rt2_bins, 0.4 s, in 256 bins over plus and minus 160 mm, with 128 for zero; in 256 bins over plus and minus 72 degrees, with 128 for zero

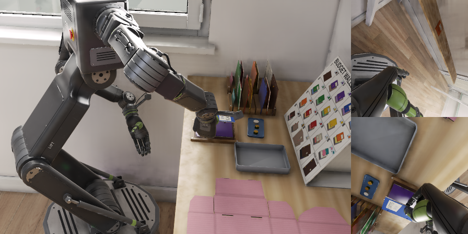R 333 -334 854, 61 76 -23, -19 -15 -97, 0, tips 16 40 124, 16 53 126, 7 45 63, -10 43 56, -22 41 51. L 175 -23 607, -40 -91 -8, -52 16 84, 96, tips 15 12 123, 21 -106 124, 4 -106 125, -13 -107 122, -28 -104 102. Base. Camera -338 -1427 1616, 37 78 -51, 91 -41 3

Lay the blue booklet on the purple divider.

0 128 128 122 128 128 128 255 128 128 128 128 128 128 128 128 128 128 128 128 128 128 128 128 128 128 128 128 128 0 128 128 128 128 128 128 128 128 128 128 128 128 128 128 128 128 128 128
